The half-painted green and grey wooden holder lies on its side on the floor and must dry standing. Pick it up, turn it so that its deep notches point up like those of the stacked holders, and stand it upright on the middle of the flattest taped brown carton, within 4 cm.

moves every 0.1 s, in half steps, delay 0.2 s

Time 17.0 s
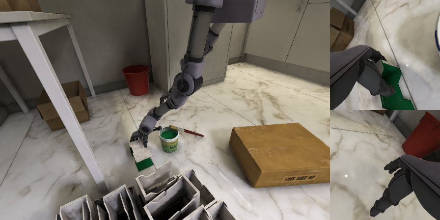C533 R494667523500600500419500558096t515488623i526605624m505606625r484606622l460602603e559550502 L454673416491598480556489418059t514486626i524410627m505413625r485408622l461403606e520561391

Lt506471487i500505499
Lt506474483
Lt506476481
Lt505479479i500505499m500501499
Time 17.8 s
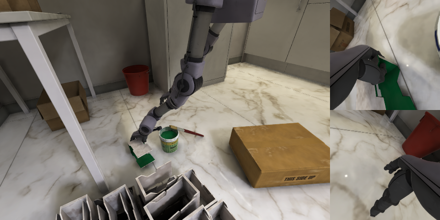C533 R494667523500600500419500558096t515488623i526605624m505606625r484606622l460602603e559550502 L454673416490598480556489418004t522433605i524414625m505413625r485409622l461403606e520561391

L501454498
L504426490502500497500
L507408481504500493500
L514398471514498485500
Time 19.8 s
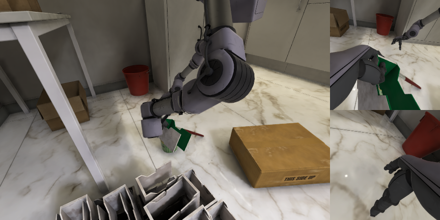C533 R494667523500600500419500558096t515488623i526605624m505606625r484606622l460602603e559550502 L500621399559569542559499419003t523432604i524413625m505413625r485409622l462405607e530531326

L615494508524494473500
L615498513523496474500
L613500516519498477500
L603500517517498480500
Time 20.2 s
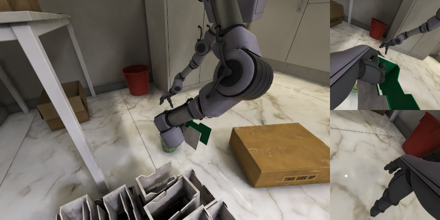C533 R494667523500600500419500558096t515488623i526605624m505606625r484606622l460602603e559550502 L523618400569547555561501421003t523432604i524413625m505413625r485409622l462405607e541532327

L591502517513498482500
L573504515510500487500
L556504512508500491500
L531504507
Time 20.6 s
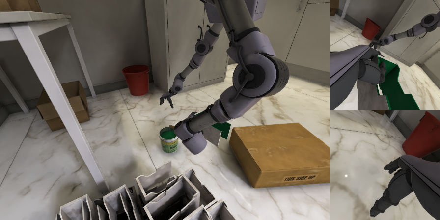C533 R494667523500600500419500558096t515488623i526605624m505606625r484606622l460602603e559550502 L545617404574529561563502422003t522432604i524413625m505413625r485409622l462405607e554535334

hold
hold
hold
hold
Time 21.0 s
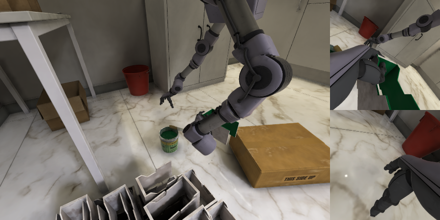C533 R494667523500600500419500558096t515488623i526605624m505606625r484606622l460602603e559550502 L553618406575524562563502423003t522432604i524413625m505413625r485409622l462404606e559536337

hold
L501500498
L501500498
hold
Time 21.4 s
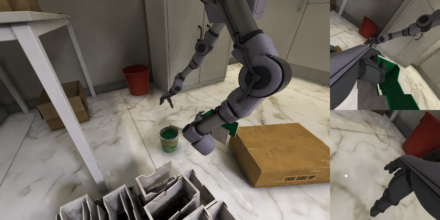C533 R494667523500600500419500558096t515488623i526605624m505606625r484606622l460602603e559550502 L553618405575524562563502423003t522432604i524413625m505413625r485409622l462404606e558536337

hold
hold
hold
B497499503
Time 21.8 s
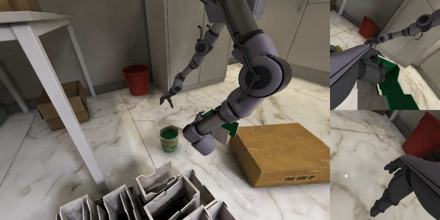C533 R494667523500600500419500558096t515488623i526605624m505606625r484606622l460602603e559550502 L553618405575524562563502423003t522432604i524413625m505413625r485409622l462404606e558536337

L500500500 B489497513
B476494527
B464490542
B453486555
B445482564
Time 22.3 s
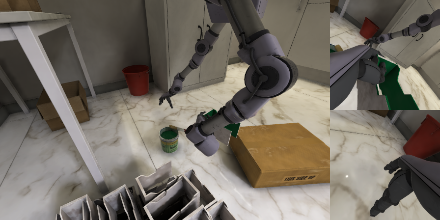C533 R493666520500600500417500555096t515488623i526605624m505606625r484606622l460602603e561550500 L556618404573524564566503425003t522432604i524413625m505413625r485409622l462404606e566536335

B438480571
B437479574
B437479574
B439480572
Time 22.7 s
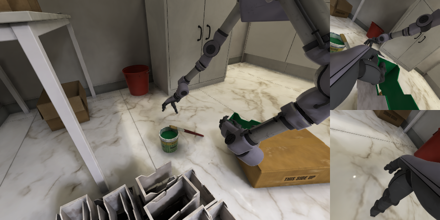C533 R503667497500600500408500540096t515488623i526605624m505606625r484606622l460602603e571550491 L585618394560524576578502437003t522432604i524413625m505413625r485409622l462404606e605536329

B443482567
B451484558
B461487547
B472492533
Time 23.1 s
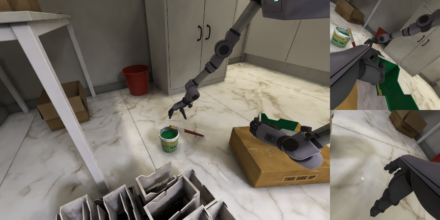C533 R517667474500600500402500520096t515488623i526605624m505606625r484606622l460602603e584550482 L618618391543524587589502455003t522432604i524413625m505413625r485409622l462404606e650536331

L483500504500500500500 B484496518
hold
hold
hold
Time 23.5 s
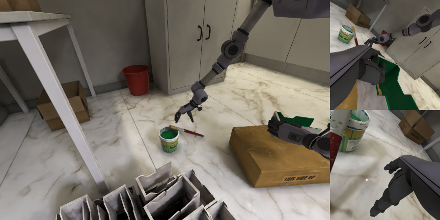C533 R526667465500600500400500510096t515488623i526605624m505606625r484606622l460602603e591550479 L636618392534524591594502465003t522432604i524413625m505413625r485409622l462404606e673536336

hold
hold
hold
hold
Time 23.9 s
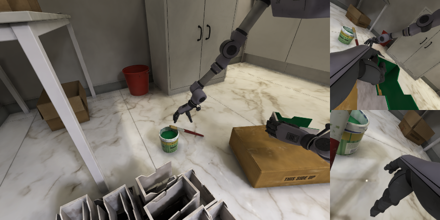C533 R523666465500600500400500510096t515488623i526605624m505606625r484606622l460602603e591550479 L633618392534524591593502464003t522432604i524413625m505413625r485409622l462404606e673536336

hold
hold
hold
L502518501
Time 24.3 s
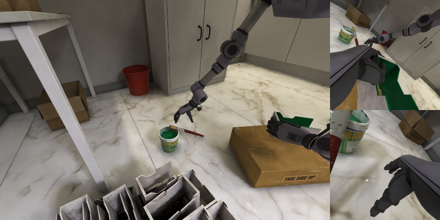C533 R525667465500600500400500510096t515488623i526605624m505606625r484606622l460602603e591550479 L634618392534524591593502464003t522432604i524413625m505413625r485409622l462404606e673536336

L501536503501500498500
L496546502
L494546501
L496542500
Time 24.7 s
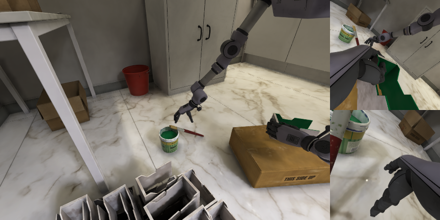C533 R525667465500600500400500510096t515488623i526605624m505606625r484606622l460602603e591550479 L634622392534524591593501465003t522432604i524413625m505413625r485409622l462404606e671539337

L500532500
L502522501500500500500
L503514499
hold
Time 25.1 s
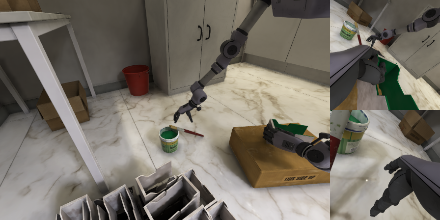C533 R524667465500600500400500510096t515488623i526605624m505606625r484606622l460602603e591550479 L633630392534523591594502465003t522432604i524413625m505413625r485409622l462404606e663546341

hold
hold
Lt499501501i501494500m500492500r499492500l499494497
Lt495515512m500487500r499487498l499495497
Lt493522515i501487498m500487500r499487498l499496498
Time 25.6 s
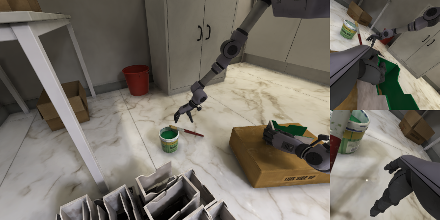C533 R525667465500600500400500510096t515488623i526605624m505606625r484606622l460602603e591550479 L634632392534523591594502465003t523432604i524413625m505413625r485409622l462404606e662547342

Lt491525515i501487498m500487499r499487497l499495497
Lt494515507i501487497m500487498r499490498l498492495
L503502499t498499498i501488497m500487498r499492498l499495497
Lt501492496i501492497m500489497r499494498l499496497
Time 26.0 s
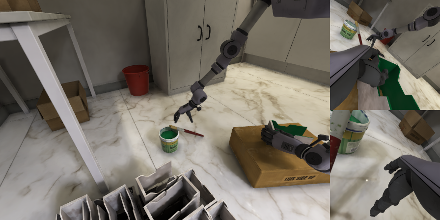C533 R524667465500600500400500510096t515488623i526605624m505606625r484606622l460602603e591550479 L633632392534523591594502465035t517450617i525401623m505399625r484394620l460398603e662547342

Lt503486493m500492498r499495499l499496497
Lt504482490i500497499m500494499r500496499
Lt505481489m500496500r500496499
Lt504484489m500496500r500496499l499496497
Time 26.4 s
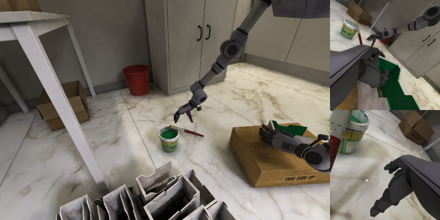C533 R525667465500600500400500510096t515488623i526605624m505606625r484606622l460602603e591550479 L633632392534523591593501465045t518447615i527389620m505385622r483385617l459393600e662547342

Lt503492492i500499500m500496500
Lt500502499i500498500
Lt498510503i500500501m500498500
L503494499t497512505
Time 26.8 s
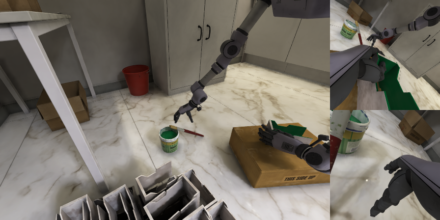C533 R525667465500600500400500510096t515488623i526605624m505606625r484606622l460602603e591550479 L633632392534523591594501465031t523428604i527387620m505379622r483380616l458388596e662547342

L506482499t495514507i500500501
L506464494t496510507i500496499
L506446490t499501503i501492496
L499430478t501497502
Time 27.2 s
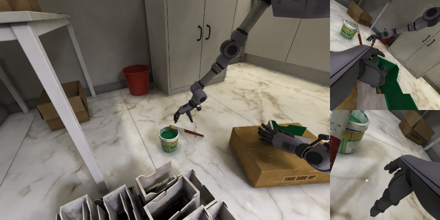C533 R524667465500600500400500510096t515488623i526605624m505606625r484606622l460602603e591550479 L634630392534523591594501465044t520440608i527386620m505377622r482379616l458387596e663546341

L489418465t501496502i500497498
L478420453t501499503
L471432444t500500503
L469448443
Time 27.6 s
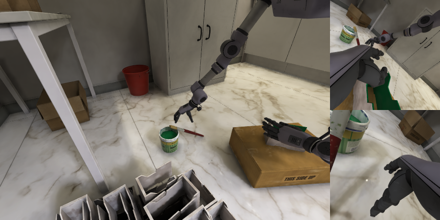C533 R525667465500600500400500510096t515488623i526605624m505606625r484606622l460602603e591550479 L633617388534524591593501464049t519441613i528379617m505377622r482379616l458387596e672535332

L474464448t500500501
L482480465
hold
hold
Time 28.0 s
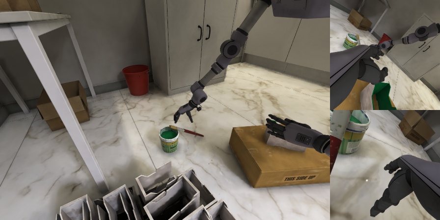C533 R524667464500600500400500510096t515488623i526605624m505606625r484606622l460602603e591550479 L628605377534524591593501464048t519442616i528380617m505377622r482379616l458387596e669526317

hold
hold
L498500499
hold
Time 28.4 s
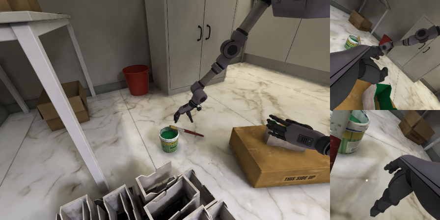C533 R525667465500600500400500510096t515488623i526605624m505606625r484606622l460602603e591550479 L627604375534523591594502465048t519442616i528380617m505377622r482379616l458387596e668525316

hold
hold
hold
hold
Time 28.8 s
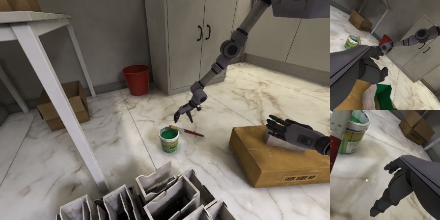C533 R524667465500600500400500510096t515488623i526605624m505606625r484606622l460602603e591550479 L626604375534523591594502465048t519442616i528380617m505377622r482379616l458387596e668525316

hold
hold
hold
hold
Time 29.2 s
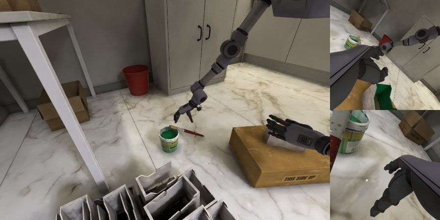C533 R525667465500600500400500510096t515488623i526605624m505606625r484606622l460602603e591550479 L626604375534523591594502465048t519442616i528380617m505377622r482379616l458387596e668525316

hold
hold
hold
hold
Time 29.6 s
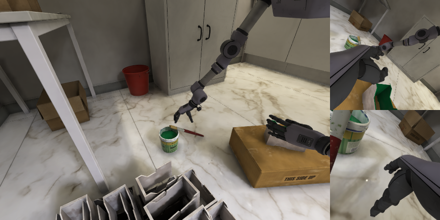C533 R525667465500600500400500510096t515488623i526605624m505606625r484606622l460602603e591550479 L626604375534523591594502465048t519442616i528380617m505377622r482379616l458387596e668525316

done
